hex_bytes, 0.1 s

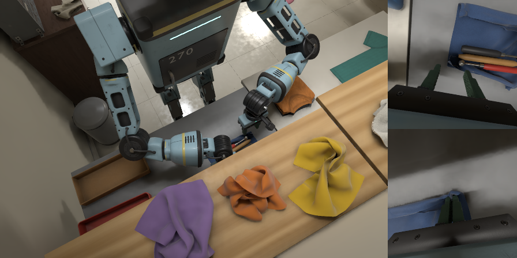R 89 1018 186, 17 92 -34, -89 -1 -46, 4. L 192 983 390, 6 99 -11, -89 0 -46, 52. Base. Camera 1045, -5 93 37, 100 6 0

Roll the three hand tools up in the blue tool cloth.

800800800800800800F5D80C80382E806842800900800800800
